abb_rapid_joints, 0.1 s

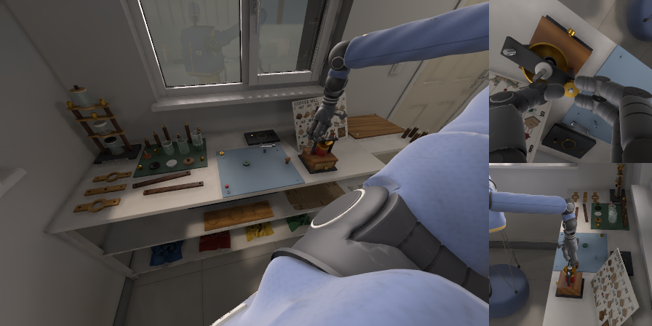R joints 23 119 -37 111 -70 21 10, 411 -795 177, 0 0 -100, 0 100 0, 13, tips 0 -20 159, 15 15 161, -15 17 162. Torso joints 584. Base. Camera 116 -64 628, 57 -48 -66, -65 -76 0
MoveAbsJ [22.8,119.5,-36.9,110.9,-69.9,21.0,9.7], vmax, fine, tool0;
g_MoveTo 13.3;
Set_thumb [0.0,-20.0,158.8];
Set_index [15.2,14.7,160.7];
Set_middle [-15.2,16.9,161.6];
Set_torso [584.3];
Set_base [0.0,0.0,0.0];

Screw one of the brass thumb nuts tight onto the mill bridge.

MoveAbsJ [22.9,119.4,-37.0,111.0,-69.9,20.7,10.5], vmax, fine, tool0;
g_MoveTo 14.6;
Set_thumb [0.0,-21.5,158.8];
Set_index [15.2,16.2,160.7];
Set_middle [-15.2,18.4,161.6];
